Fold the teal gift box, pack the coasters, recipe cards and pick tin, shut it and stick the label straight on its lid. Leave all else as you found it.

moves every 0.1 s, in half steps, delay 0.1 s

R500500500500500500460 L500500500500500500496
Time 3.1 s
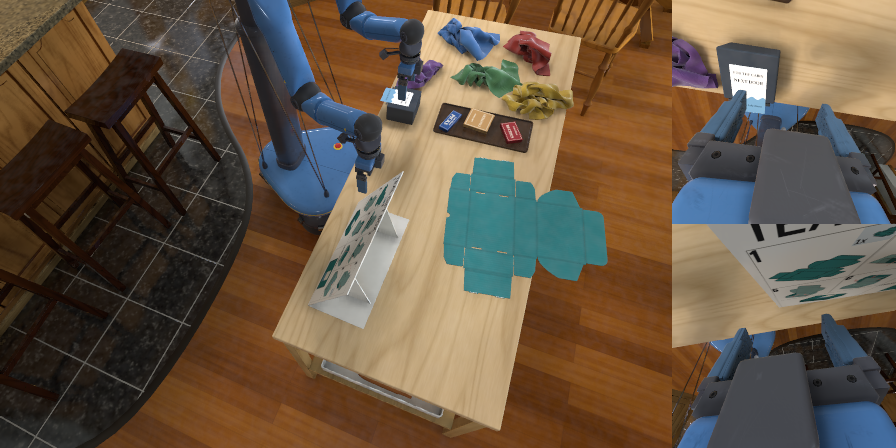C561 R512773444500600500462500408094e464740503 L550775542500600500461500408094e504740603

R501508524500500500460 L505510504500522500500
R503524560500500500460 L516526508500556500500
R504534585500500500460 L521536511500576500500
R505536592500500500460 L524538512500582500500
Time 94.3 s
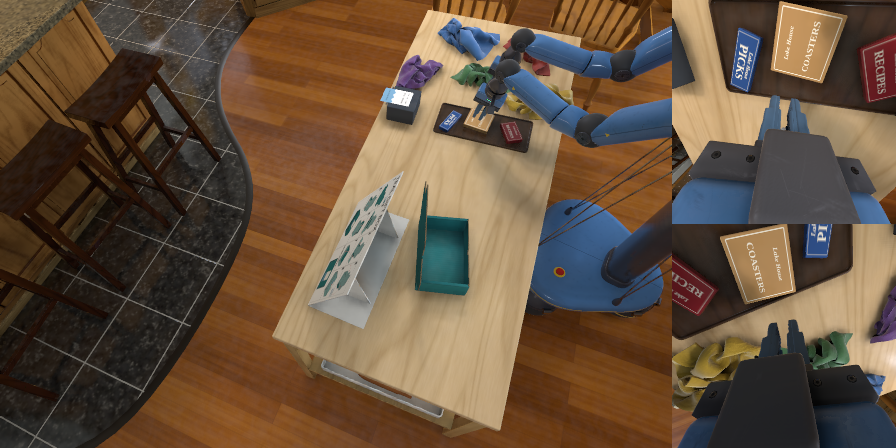C561 R632797558479598505414479547013e718744523 L616798528484598513586521453013e674742456

hold
L500500500500500500500
hold
hold
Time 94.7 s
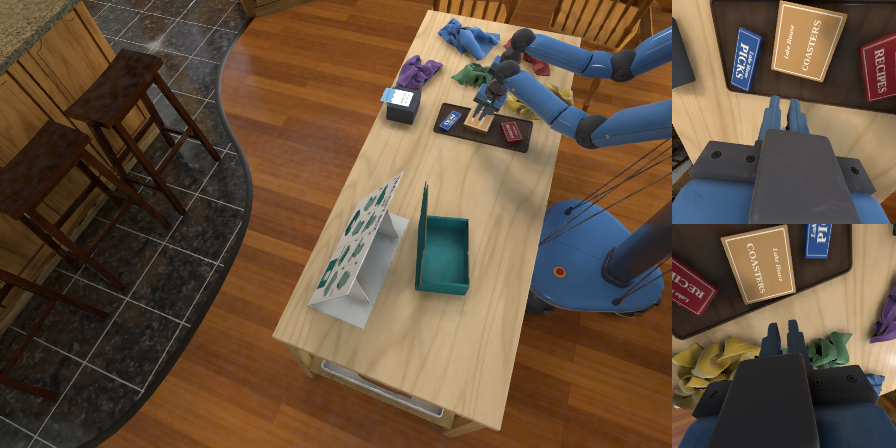C561 R632797557479598505414479547013e718744523 L615798527484598514586521454013e674742456

R501498499
hold
R501498499
hold
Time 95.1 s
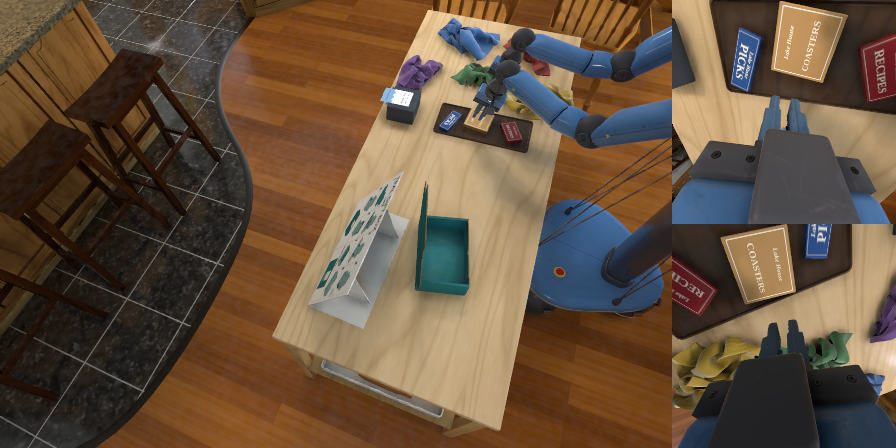C561 R632796557479598505414479547013e718744523 L616798528484598514586521454013e674742456

hold
R500538500500496500500 L501536496500498500500
R499574501500494500500 L502570491500494500500
R499584501500494500500 L502578491500494500500
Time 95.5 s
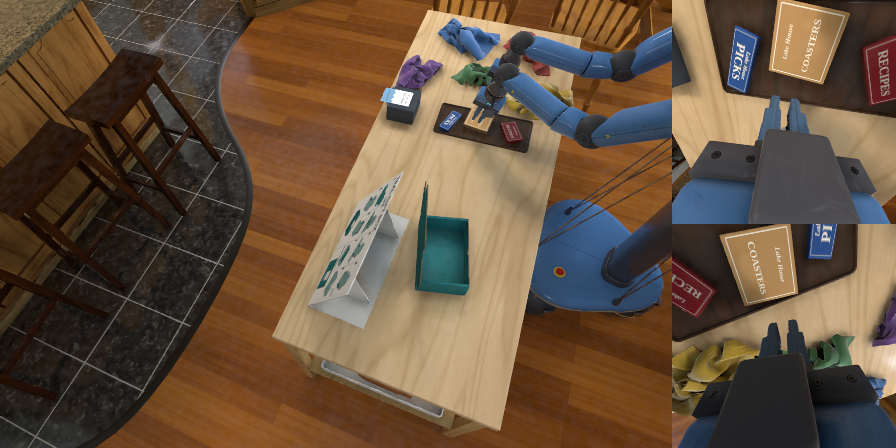C561 R632802557479598505413479545013e718744523 L616803527484598514587521455013e674742456

R497576503500494500500 L501568496501496499500
R499560501 L503556500
R500542497 L503540503
R497522492 L505520507
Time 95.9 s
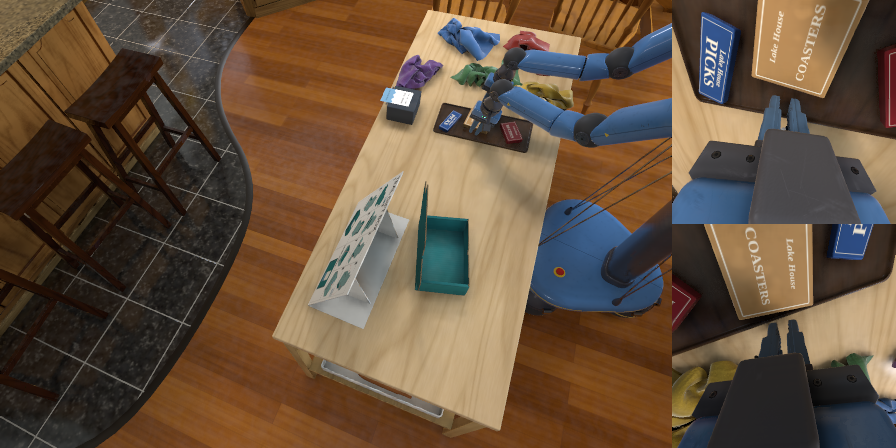C561 R631817558480598504412480543013e715742525 L616817526484598514588520457013e673741456

R495506487 L507506510
R494500486 L508498512
R494500486 L505498513
R495500490
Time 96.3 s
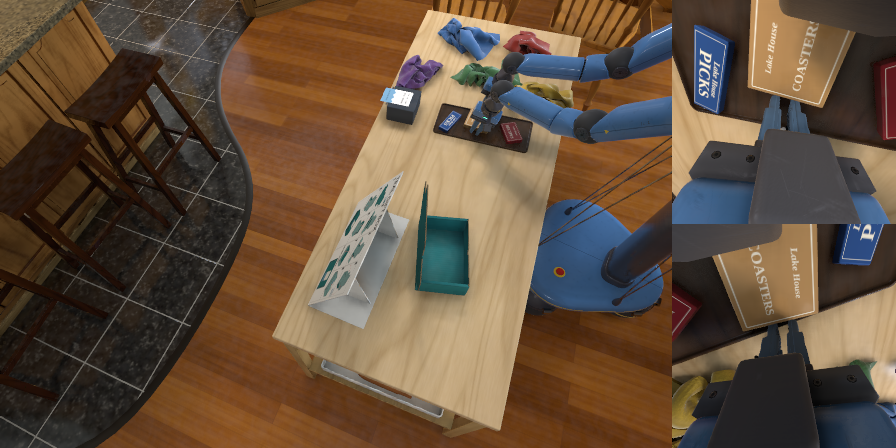C561 R631819556479598504412480543013e714742524 L617819528484598514588521457013e673740459

hold
L505498507
hold
R497494492 L505492507
R497466492 L503464506
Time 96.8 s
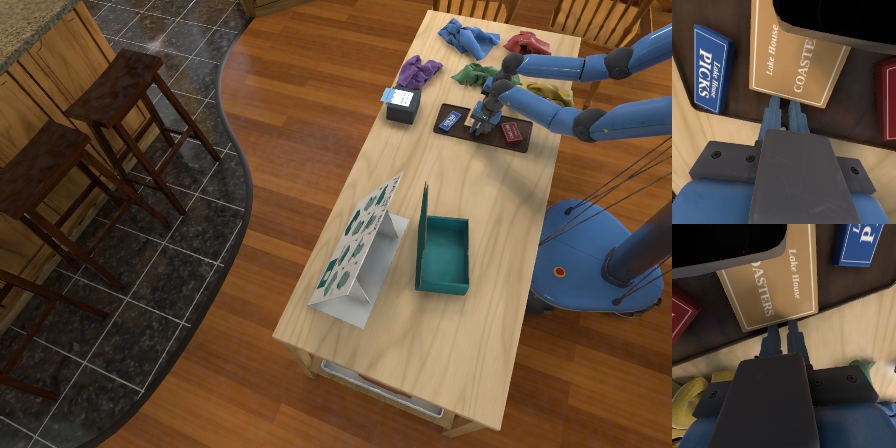C561 R630819555480598505412479543013e714742524 L617819528483598513588520457013e673739459

R495434487499500501500 L500432503
R492420473499508501500 L491420492503510500500
R491424456497518503500 L482424481501520499500
R486434444497522503500 L473432470501524499500
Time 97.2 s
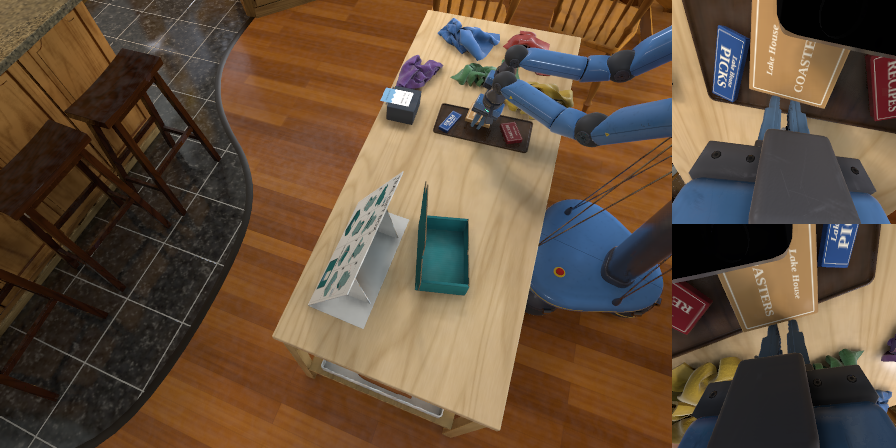C561 R630808554480598506413479545013e716744522 L616808527483598513587521455013e674742456

R483446438497522500500 L470444464504524498500
R486466457497514500500 L482466478504516498500
R492486479 L496488496
hold
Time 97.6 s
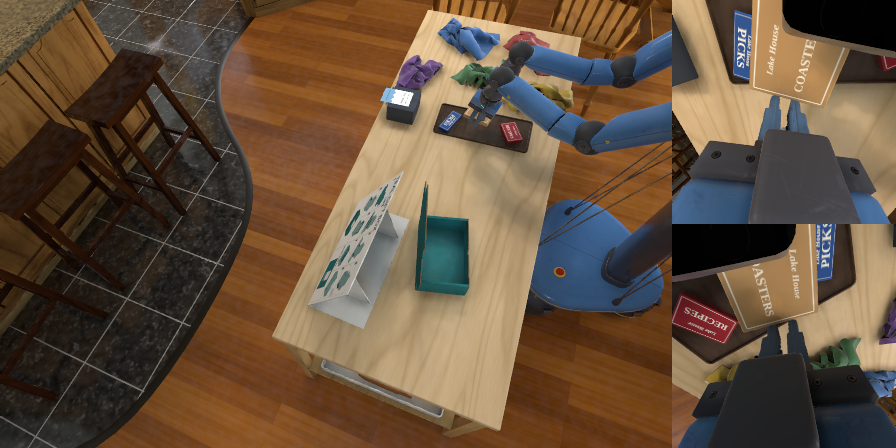C561 R628797544480598510421479558013e716745517 L610797520486598516579521443013e672744451

R497498494 L506498508501502499500
hold
hold
hold
